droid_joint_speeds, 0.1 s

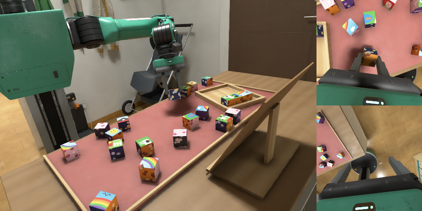R joints 115 45 -89 107 -67 102 -115, 515 -199 330, 0 0 -100, 0 -100 0, 110. L joints 109 101 -112 133 79 -72 18, 410 449 102, 31 -7 -95, -26 -97 -1, 39. Torso joints 588. Base. Camera 1077 72 385, -83 38 -41, 46 88 -11

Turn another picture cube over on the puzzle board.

[-0.01, -0.01, 0.00, -0.02, -0.01, 0.00, -0.01, 0.00, -0.10, 0.72, -0.32, 0.21, -0.62, 1.50, -0.31, 0.68, -0.001, 0.000, 0.000, 0.00]
